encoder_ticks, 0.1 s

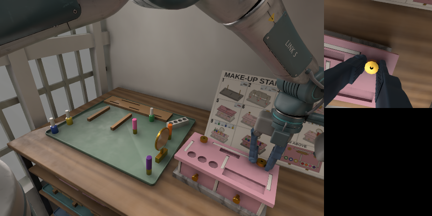R joints 39 63 61 0 56 145, 585 -450 108, 0 0 -100, -7 -100 0, 24. Torso joints 298. Base. Camera 111 -376 483, 75 44 -49, 52 -85 4
2493,2766,2743,2050,2681,3696,24,298,0,0,2048

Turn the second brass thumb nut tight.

2495,2758,2757,2050,2675,3897,18,298,0,0,2048
